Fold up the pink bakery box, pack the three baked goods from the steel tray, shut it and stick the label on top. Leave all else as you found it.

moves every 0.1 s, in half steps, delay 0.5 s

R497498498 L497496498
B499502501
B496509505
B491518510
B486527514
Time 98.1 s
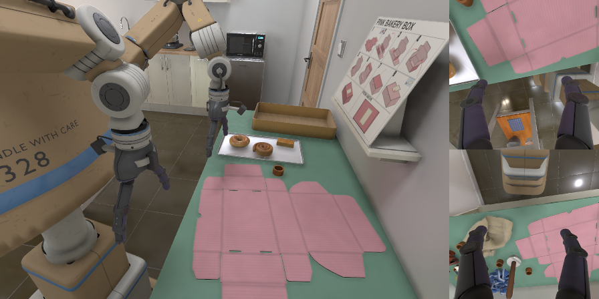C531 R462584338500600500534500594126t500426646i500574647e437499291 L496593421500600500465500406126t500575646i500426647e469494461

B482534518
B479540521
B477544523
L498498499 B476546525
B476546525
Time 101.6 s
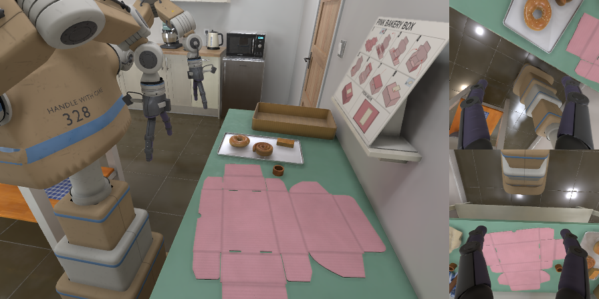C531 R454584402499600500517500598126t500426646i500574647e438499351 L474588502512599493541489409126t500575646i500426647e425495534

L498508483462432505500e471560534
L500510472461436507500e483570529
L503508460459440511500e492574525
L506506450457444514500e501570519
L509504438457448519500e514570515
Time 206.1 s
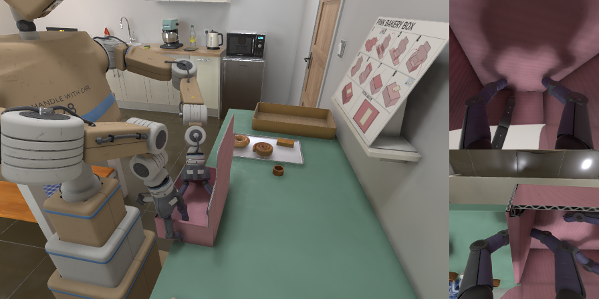C531 R472634365527596499518496598020t500480644i500517643e436542321 L480637386504582443600501508060t500539646i500462647e463553473

R493504491497500501500t500515494i500468483
R493504491497500501500t500516494i500466482 Lt500503500
Rt500516493i500465481
Rt500517493i500464480
Rt500517492i500463479
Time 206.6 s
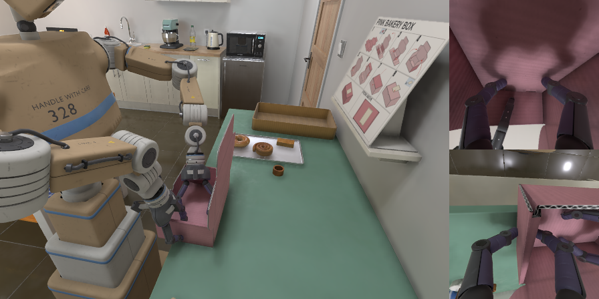C531 R472634363529595513515483597019t500484643i500519645e431544310 L480637386505582443600500509060t500539646i500462647e463553474

Rt500518492i500462478
R495502492t500519491i500461477
Ri500461476
R495500492t500520490i500461475
R494498494t500523489i500461475 Li500490502
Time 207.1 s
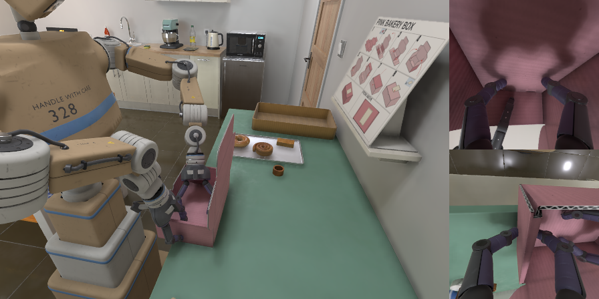C531 R472634363529595512515483597018t500484643i500519645e431544310 L480637386505582443600500509060t500539646i500462646e463553474

Rt500523489i500468479
hold
Ri500467478
Ri500467477
R496500500495502501500
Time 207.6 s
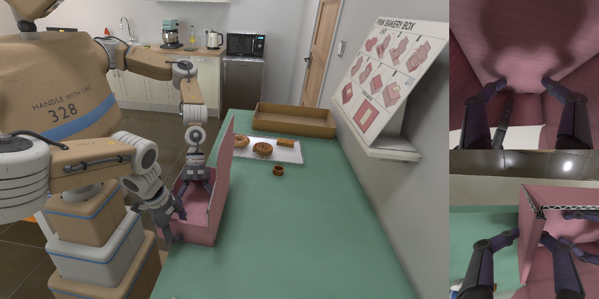C531 R472634363529595512515484598004t500488642i500508641e431544310 L480637386505582443600500509060t500539646i500461646e463553474

R496504500485504503500
R496508502476506505500
R496510502474508505500
R496510502478506506500
R496510500486504504500
hold
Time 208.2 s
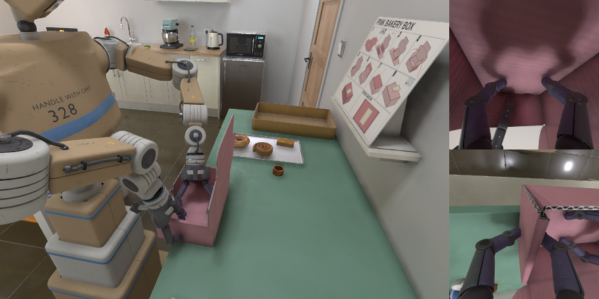C531 R472634362529595510515485598003t500489643i500508642e431544311 L480637386505582443600500509060t500539646i500462646e463553474

R495510497500500500500t500523487i500469480
hold
hold
R495510497499500490500t500521489i500471483 L495508504
R494510499496500479500t500518491i500475486 L496494502503502499500
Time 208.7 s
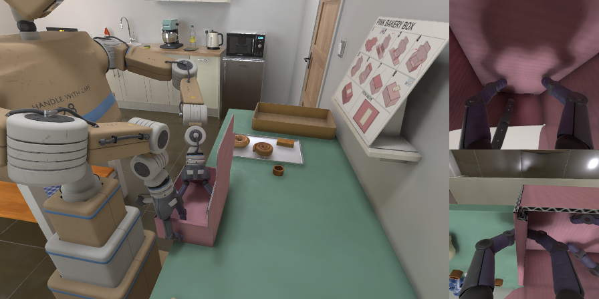C531 R472634363525596491521503598002t500488643i500507641e437542325 L480637386504582443600501509060t500539646i500462646e463553473

R492510498495500474500t500515493i500478489 L495476501497506498500t500501500
R492510498495500474500t500514494i500480491 L497460498490508497500t500498500
R494510499497500482500t500513495i500482492 L500468500i500505499
Rt500512495i500483492 Li500509499
Rt500512495i500484493 L498496499i500508499
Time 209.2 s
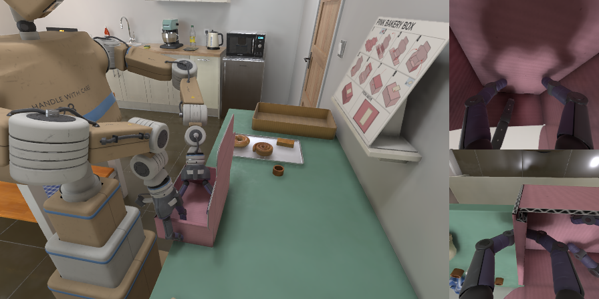C531 R472634363528596491521503598002t500488643i500507641e437543325 L480637386504582443600501509062t500540646i500462647e463553473

Ri500485493
Rt500511495 Li500502499
L497494498497502501500t500495500i500505500
Ri500486494 L498476492491506499500i500505500
L500458484482508499500t500495500i500505500
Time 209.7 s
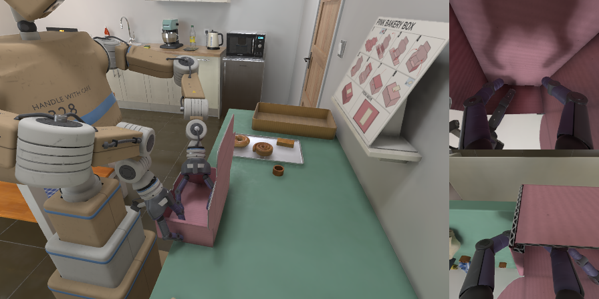C531 R472634363545589487521503598003t500488644i500507641e437545326 L480631386503580440600500505065t500539646i500457648e464550477

L500448479478510498500t500495500i500505500
L498452476478510501500t500495500i500506500
L499456469478510501500t500494500i500506500
L501462463481510501500t500494500i500506500
L501466459481510501500t500494500i500506500
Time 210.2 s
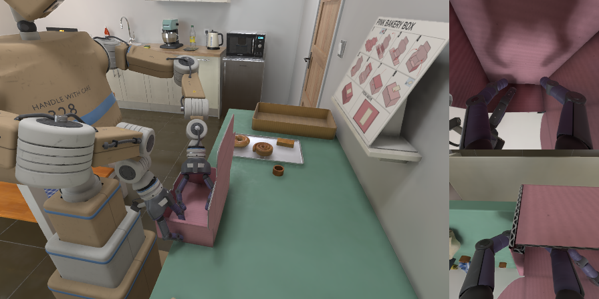C531 R472634363545589487521503598003t500488644i500508641e437545326 L480630386502578438600500503054t500535646i500464647e464550477

L500472456483510502500t500494500i500506500
L499480462484508500500t500494500i500506500
L498488468486508501500t500494500i500506500
L499496474t500494500i500506500
Ri500487495 L500502477496502500500t500494500i500506500
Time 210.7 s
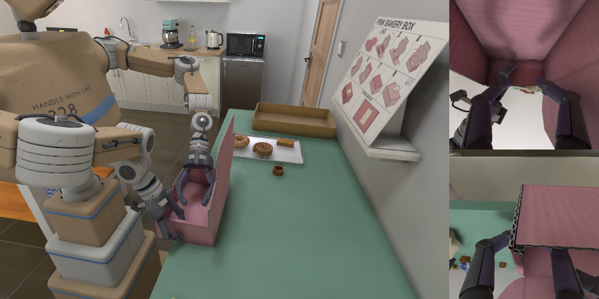C531 R472634363545589487521503598003t500488644i500508641e437545326 L480618378496565425600500494038t500527646i500472647e464550480

L499508478496500500500t500494500i500506500
L497512482t500494500i500506500
L498512483497502501500t500494500i500506500
L499512486t500494500i500506500
Lt500495500i500506500
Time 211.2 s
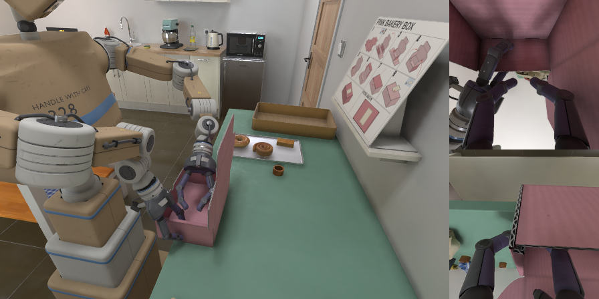C531 R472635363545589487521503598003t500488644i500508642e437545326 L480613369489555418599500487020t500517646i500481647e463553474

Lt500499499i500504499
Lt500493497i500510496
Lt500485493i500521489
hold
Lt500493497i500511495
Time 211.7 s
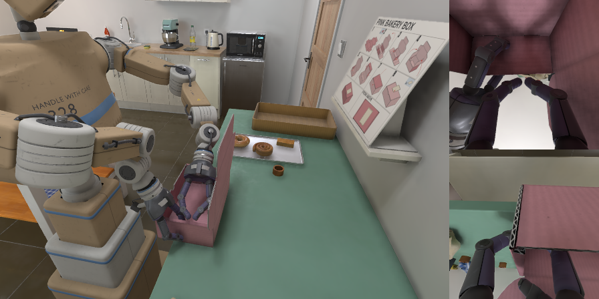C531 R472635363545589487521503598004t500488644i500508642e437545326 L481617364488553416599500485001t500508646i500490647e461557468

Lt500498499i500504498
L499498502t500499499
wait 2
Li500504498
L497504501
L497510501
